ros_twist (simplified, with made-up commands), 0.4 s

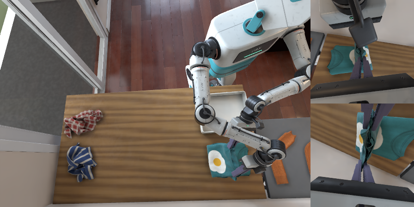R 640 -304 964, 26 -48 -84, 31 86 -39, 8. L 514 -258 965, 54 -51 -67, -31 -86 40, 8. Base. Camera 434 -586 1899, -30 5 -95, 38 92 -7

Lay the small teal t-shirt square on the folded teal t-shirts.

right_twist: {linear: {x: 0.018, y: 0.051, z: -0.007}, angular: {x: -0.06, y: 0.03, z: 0.02}}
right_gripper: {position: 0.007}
left_twist: {linear: {x: 0.016, y: 0.051, z: -0.005}, angular: {x: -0.07, y: 0.01, z: 0.03}}
left_gripper: {position: 0.007}
cmd_vel: {linear: {x: 0.000, y: 0.000}, angular: {z: 0.000}}
